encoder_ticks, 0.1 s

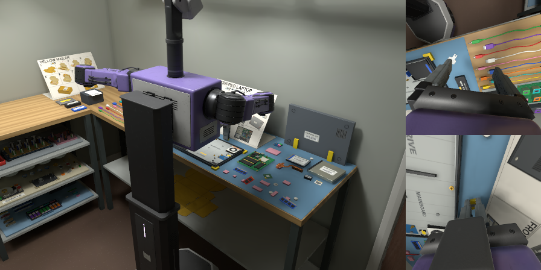R joints 78 2 76 67 -71 -86 -13, 502 53 24, 0 0 -100, 97 26 0, 13. L joints 88 112 79 135 -70 -96 23, 301 420 131, 0 0 -100, 50 87 0, 94. Torso joints 841. Base. Camera -841 -836 840, 70 55 -45, 62 -78 1
2938,2073,2911,2813,1244,1072,1904,13,3048,3323,2943,3586,1254,955,2308,94,841,0,0,2048

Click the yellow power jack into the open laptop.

2999,2149,2905,2964,1272,1052,2016,7,3048,3324,2943,3588,1252,956,2309,94,841,0,0,2048
